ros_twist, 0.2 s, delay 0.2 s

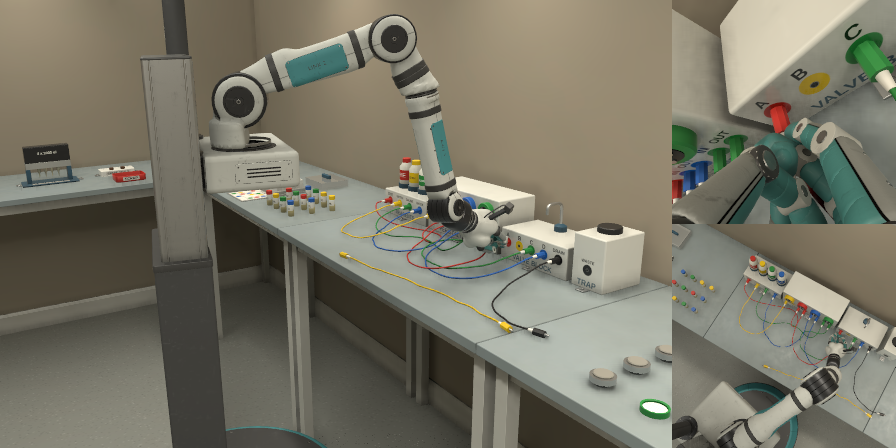R 707 -6 56, 77 36 -52, -56 -1 -83, 18, tips 0 29 92, 9 2 147, -3 -8 132, 7 -11 112, -9 -1 146. Base. Camera -126 -1477 578, 25 93 -27, 96 -27 -3

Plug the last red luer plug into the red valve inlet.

twist: {linear: {x: -0.002, y: 0.000, z: 0.000}, angular: {x: 0.00, y: 0.00, z: 0.00}}
gripper: {position: 0.021}
thumb: {thumb_x: 0.000, thumb_y: 0.004, thumb_z: 0.006}
index: {index_x: 0.014, index_y: -0.001, index_z: 0.002}
middle: {middle_x: 0.000, middle_y: 0.000, middle_z: 0.000}
ring: {ring_x: 0.000, ring_y: 0.000, ring_z: 0.000}
little: {little_x: -0.012, little_y: -0.004, little_z: 0.005}
cmd_vel: {linear: {x: 0.000, y: 0.000}, angular: {z: 0.00}}
